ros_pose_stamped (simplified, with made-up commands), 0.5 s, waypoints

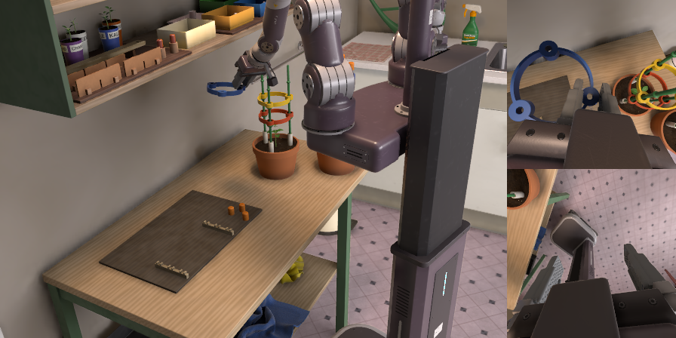R 130 -406 401, 0 0 -100, -58 -82 0, 94. L 536 44 407, 67 -2 -74, -18 -97 -13, 27. Base. Camera -712 1148 977, 65 -59 -47, -69 -72 -6
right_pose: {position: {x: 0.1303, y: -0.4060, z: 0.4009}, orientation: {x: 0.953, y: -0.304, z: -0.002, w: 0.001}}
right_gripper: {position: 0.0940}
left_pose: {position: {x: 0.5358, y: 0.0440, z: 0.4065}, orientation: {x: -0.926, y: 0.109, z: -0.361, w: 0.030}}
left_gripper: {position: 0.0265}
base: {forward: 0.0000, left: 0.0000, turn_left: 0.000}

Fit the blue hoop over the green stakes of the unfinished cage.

right_pose: {position: {x: 0.1303, y: -0.4062, z: 0.4008}, orientation: {x: 0.953, y: -0.304, z: -0.002, w: 0.000}}
left_pose: {position: {x: 0.5357, y: -0.0854, z: 0.4813}, orientation: {x: -0.918, y: 0.130, z: -0.373, w: -0.024}}
left_gripper: {position: 0.0003}
base: {forward: 0.0000, left: -0.0001, turn_left: -0.001}
